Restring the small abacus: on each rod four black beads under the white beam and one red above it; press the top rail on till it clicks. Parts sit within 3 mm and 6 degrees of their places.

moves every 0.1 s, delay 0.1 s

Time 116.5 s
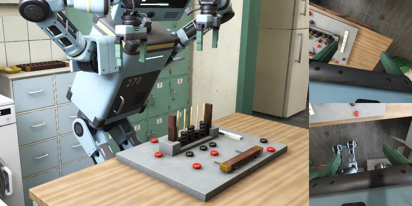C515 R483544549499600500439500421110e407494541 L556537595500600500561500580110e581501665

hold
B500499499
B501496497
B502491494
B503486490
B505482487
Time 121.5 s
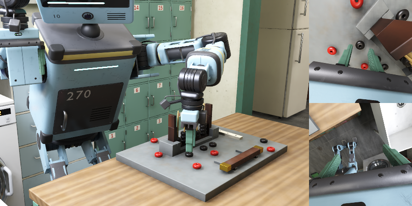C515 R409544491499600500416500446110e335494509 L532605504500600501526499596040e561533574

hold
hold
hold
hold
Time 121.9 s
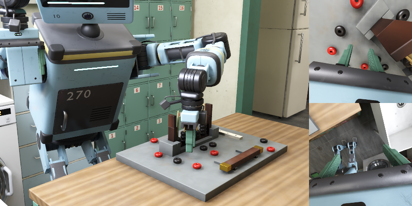C515 R409544491499600500416500446110e335494509 L532605504500600500526500596040e561533574

L500498500
L500486500
L500472500
L500466501
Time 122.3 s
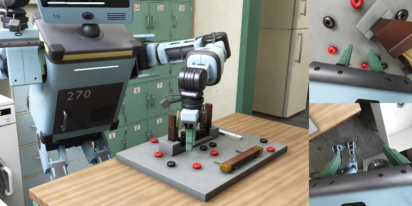C515 R409544491499600500416500446110e335494509 L532603504500600500526500596040e561532574

L500468501
L500480500
hold
hold
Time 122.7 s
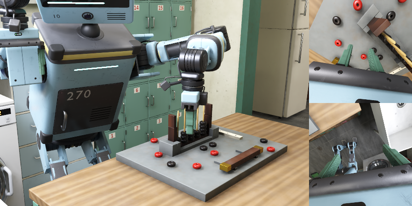C515 R408544491499600500416500446110e335494509 L532590504500600500526500596040e560526576

hold
hold
L494499493500488501500
L487500485500474501500e488494484
L481509478500464500500
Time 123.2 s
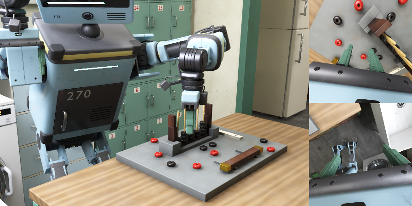C515 R409544491499600500416500446110e335494509 L532590503500600500520500598040e560526574

L478519475500459500500
L477526474500457500500
L478529474500457500500
L482528479499465500500
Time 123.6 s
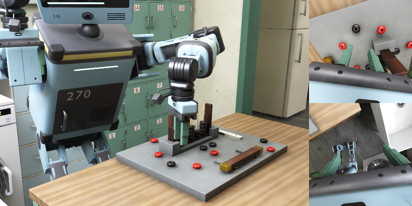C515 R408544491499600500416500446110e335494509 L522597493500600501462499592040e551528563

L487524486499476500500
L493514493499487500500e493505492
Le497500497
hold
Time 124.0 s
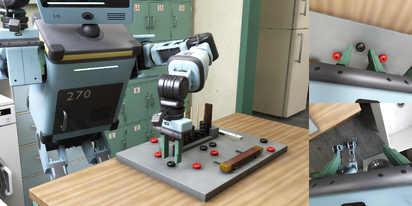C515 R409544491499600500416500446110e335494509 L516607486500600500430500571040e545532555

hold
hold
hold
L501508500
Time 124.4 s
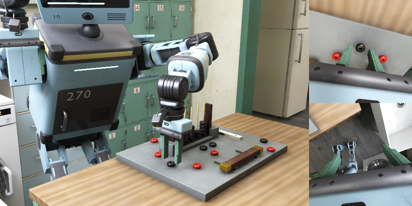C515 R409544491500600500416500446110e335494509 L516607486500600500429500571040e545532555

L501515500
L501512500
L500505500
hold
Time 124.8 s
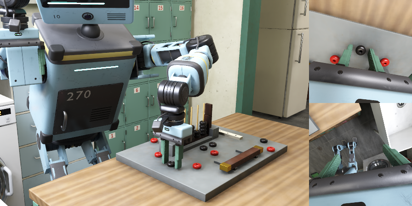C515 R409544491499600500416500446110e335494509 L517611486500600500429500571040e545534555

hold
L500499500500500500481
hold
hold
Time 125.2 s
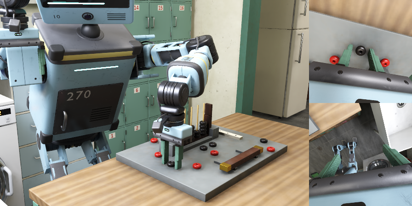C515 R409544491499600500416500446110e335494509 L517611486500600500429500571034e545534555

hold
L500498500
L500486501
L501471503
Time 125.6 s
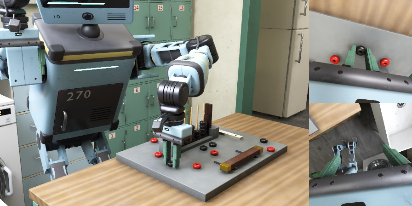C515 R409544491499600500416500446110e335494509 L517610486500600500429500571024e546534555

L501459507
L502454512e504472513
L504454518
L505456524
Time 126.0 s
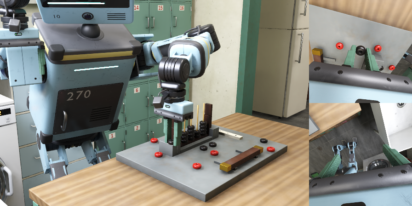C515 R409544491500600500416500446110e335494509 L518592490500600499429501571024e547525559

L506461531
L508467537501501500500
L509476542
L509484543e517489537
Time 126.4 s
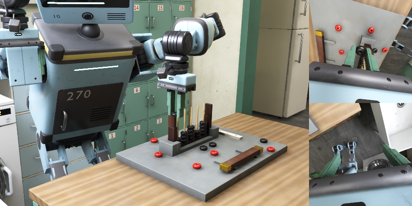C515 R408544491500600500416500446110e335494509 L521576504500600499430500571024e553515572

L507495534e513494529
L504503522
L502505510
hold
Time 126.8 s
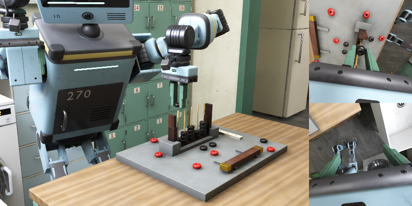C515 R409544491500600500416500446110e335494509 L523574517500600500430500571024e560513585

L500501500501500500500
hold
L500501500
L501504500
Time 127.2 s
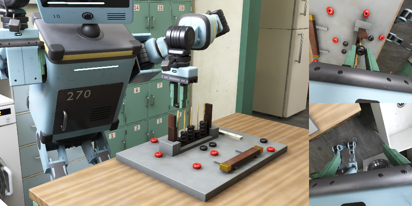C515 R409544491499600500416500446110e335494509 L523575518500600500430500571024e560513585

L501508500
L500510501
L500511500
L500519500
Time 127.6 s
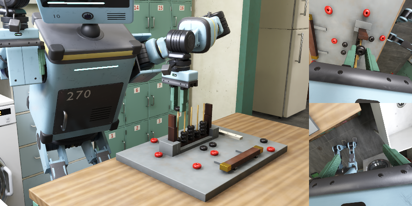C515 R409544491499600500416500446110e335494509 L523578518500600501430499571024e560514585

L500529500
L500539500e503515493
L500543500e503516493
L500532500e502513494
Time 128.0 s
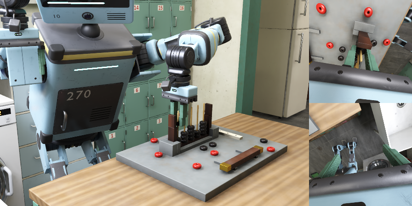C515 R409544491499600500416500446110e335494509 L523592518500600501430499571024e562519583

L500517500
L500506500
hold
hold
